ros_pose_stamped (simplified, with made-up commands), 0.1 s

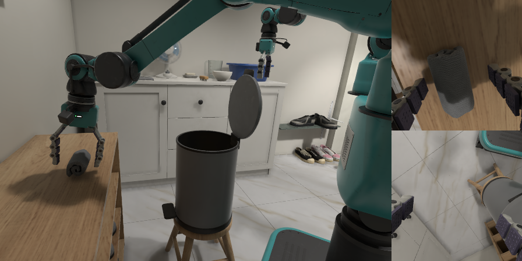R 444 -341 876, 0 0 -100, 0 100 0, 116. L 751 400 657, 11 11 -99, 69 70 16, 91. Camera 184 744 941, 46 -83 -30, -87 -50 4
right_pose: {position: {x: 0.4442, y: -0.3414, z: 0.8761}, orientation: {x: 0.000, y: -1.000, z: 0.000, w: 0.001}}
right_gripper: {position: 0.1160}
left_pose: {position: {x: 0.7511, y: 0.3995, z: 0.6573}, orientation: {x: 0.379, y: 0.922, z: 0.074, w: 0.030}}
left_gripper: {position: 0.0907}

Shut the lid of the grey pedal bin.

right_pose: {position: {x: 0.4441, y: -0.3415, z: 0.8762}, orientation: {x: 0.000, y: -1.000, z: 0.000, w: 0.000}}
left_pose: {position: {x: 0.7473, y: 0.3961, z: 0.6824}, orientation: {x: 0.379, y: 0.922, z: 0.074, w: 0.030}}
left_gripper: {position: 0.0902}
